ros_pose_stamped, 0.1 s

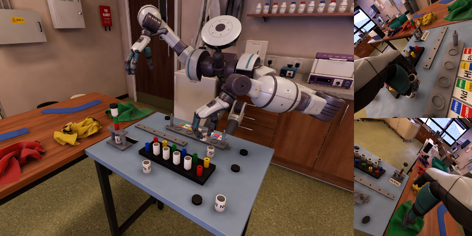R 658 -218 1151, 0 0 -100, 100 0 0, 119, tips 21 -14 152, 30 130 154, 6 130 155. L 725 218 939, 2 0 -100, -78 62 -1, 21, tips 22 -37 153, 33 -79 154, 9 -76 154. Camera 1387 544 1374, -73 -52 -45, -59 81 1
right_pose: {position: {x: 0.6584, y: -0.2183, z: 1.1513}, orientation: {x: 0.707, y: 0.707, z: 0.000, w: 0.000}}
right_gripper: {position: 0.1190}
right_thumb: {thumb_x: 0.0212, thumb_y: -0.0135, thumb_z: 0.1519}
right_index: {index_x: 0.0300, index_y: 0.1296, index_z: 0.1536}
right_middle: {middle_x: 0.0057, middle_y: 0.1303, middle_z: 0.1545}
left_pose: {position: {x: 0.7247, y: 0.2182, z: 0.9387}, orientation: {x: -0.436, y: 0.900, z: -0.004, w: 0.007}}
left_gripper: {position: 0.0206}
left_thumb: {thumb_x: 0.0219, thumb_y: -0.0367, thumb_z: 0.1530}
left_index: {index_x: 0.0334, index_y: -0.0793, index_z: 0.1542}
left_middle: {middle_x: 0.0089, middle_y: -0.0761, middle_z: 0.1544}

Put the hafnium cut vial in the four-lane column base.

right_pose: {position: {x: 0.6583, y: -0.2181, z: 1.1514}, orientation: {x: 0.707, y: 0.707, z: 0.000, w: 0.000}}
left_pose: {position: {x: 0.6980, y: 0.1741, z: 0.9310}, orientation: {x: -0.416, y: 0.909, z: -0.008, w: 0.006}}
left_gripper: {position: 0.0056}
left_thumb: {thumb_x: 0.0227, thumb_y: -0.0472, thumb_z: 0.1506}
left_index: {index_x: 0.0325, index_y: -0.0738, index_z: 0.1526}
left_middle: {middle_x: 0.0088, middle_y: -0.0705, middle_z: 0.1524}
